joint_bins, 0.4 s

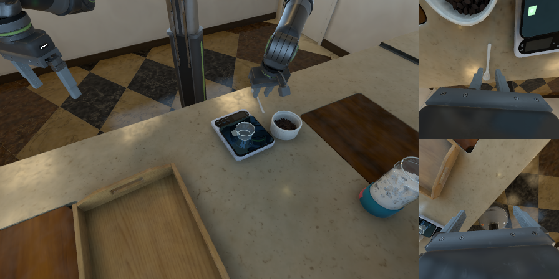R joints 53 -17 63 -6 -114 23, 599 14 232, 0 0 -100, 0 -100 0, 110. L joints -16 46 101 56 -99 33, 243 449 54, -29 -17 -94, 49 -87 0, 28. Torso joints 890. Camera 856 505 528, -59 -25 -77, -35 94 -3

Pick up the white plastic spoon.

128 128 128 128 128 128 255 127 128 129 128 129 128 65 128
